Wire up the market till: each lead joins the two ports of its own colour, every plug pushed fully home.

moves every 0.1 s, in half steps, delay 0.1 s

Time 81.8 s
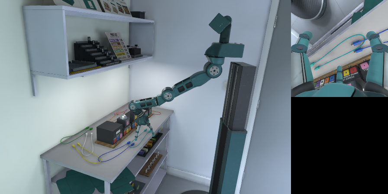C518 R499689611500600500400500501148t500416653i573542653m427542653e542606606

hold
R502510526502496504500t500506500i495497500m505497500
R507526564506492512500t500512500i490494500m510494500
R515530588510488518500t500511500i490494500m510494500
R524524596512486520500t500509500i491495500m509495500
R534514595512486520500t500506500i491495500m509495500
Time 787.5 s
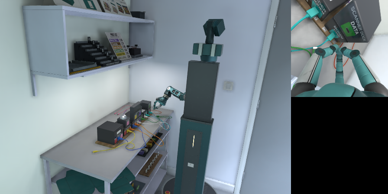C518 R529687758438573529505467594002t500488655i497498648m489506655e602638702

R514538516498498496500
R512550516496498494500t500511495
R506550512496498494500
R504544508
R502534502500500498500t500510495
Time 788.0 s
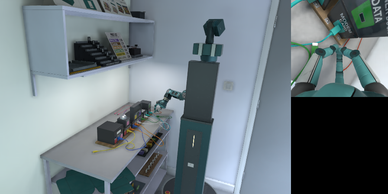C518 R531698761440576526502469595002t500488656i497498648m489506655e600635707

R500526498i504502502
R500518498
R500510500
hold
hold
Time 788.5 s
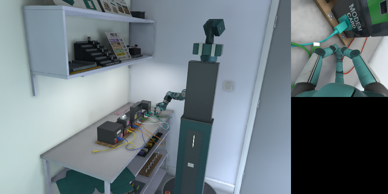C518 R531704761440576527502469595002t500488655i497498648m489506655e599634709

R504480502
R510464502500498500500t500506496i507504503m506497496
R522468506502484500500t500498497i514508504m499500497
R530480510502472502500t500490498i521512505m493504498
R528488504502466504500t500489499i521512505m492505499
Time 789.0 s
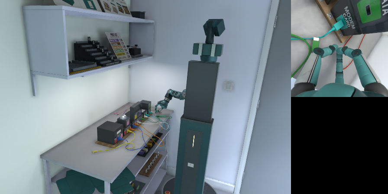C518 R535697762437575521492468594008t500485653i508504650m488507652e600633710

R522496494502464504500
R518500490504466502500t500497500
R518498488504466502500
R518498486504464502500
R516498490504468504500
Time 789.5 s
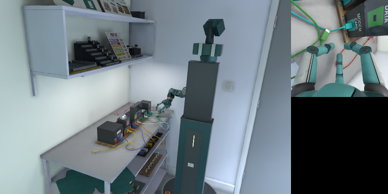C518 R540697759431573503465464587029t500477653i520511652m481511653e601630715

R510500494502482502500t500501500i499500501
R504500498500494500500i499500501
Ri499500500
hold
R498500496500500500500
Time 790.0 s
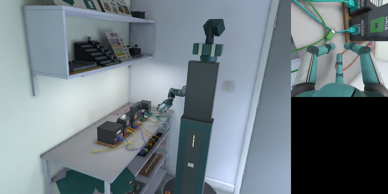C518 R542697758431572495456463582028t500478653i519511653m480511653e600628718

R490506482498498506500
R481512466496496510500
R477512460494496512500
R479512462496496514500
R490520476
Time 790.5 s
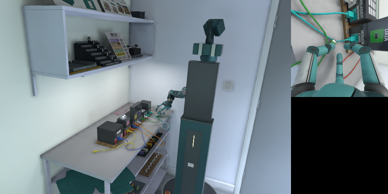C518 R537699750425565490456462582028t500478653i519511652m480511653e600631714

R502524494
R506522502498500500500
R502518502
R500514500
R500510500
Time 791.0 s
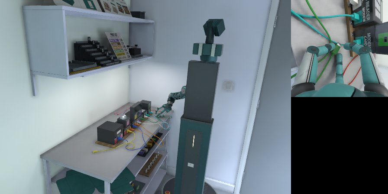C518 R537704749424564489457462582027t500478653i519511652m480511653e599629717

Rt500499500
hold
Rt500497501
hold
R502506504
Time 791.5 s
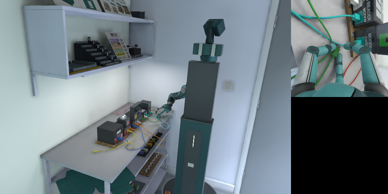C518 R537704748424564489457462582026t500480652i519511652m480511653e599627718

R506506506t500496502
R510506508t500500501i498499500m503498500
Rt500503501i496497500m505497500
R506508504t500503501
R504506504t500503501i495497500m505497500
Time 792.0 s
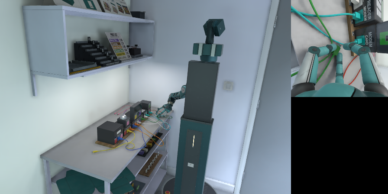C518 R538705749424564489457462582020t500483652i517510653m483510653e599627719

Rt500501500i497498499m504497498
Rt500505498i493496497m509495496
Rt500509496i489494494m514492493
hold
R502504504502500500500
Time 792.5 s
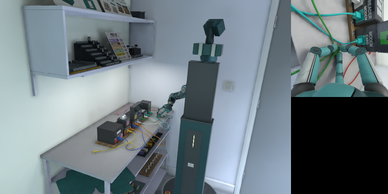C518 R539705749424564489457462582010t500485652i507504649m485508653e599627719

Ri498499499
R502506502
hold
hold
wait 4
R502500502
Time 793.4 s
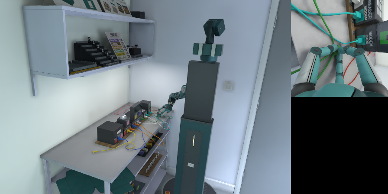C518 R539705749424564489457462582007t500485652i503502647m485509653e599627719

R502494502
R500482502
R500468500
R500456498
R500452498
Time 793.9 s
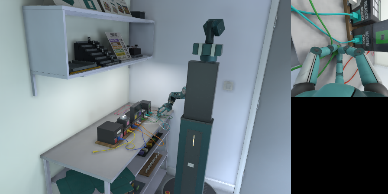C518 R539701750424564490457462582007t500485652i503502647m486508653e601630716

R500468500
hold
hold
hold
R512482508502510500500
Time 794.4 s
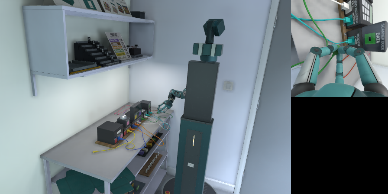C518 R539694750424564490456462582007t500485652i503502647m486508653e602633713

R522466514504522502500
R524468512504526502500
R524476510504524502500
R522482510504524502500
R520484508504524500500
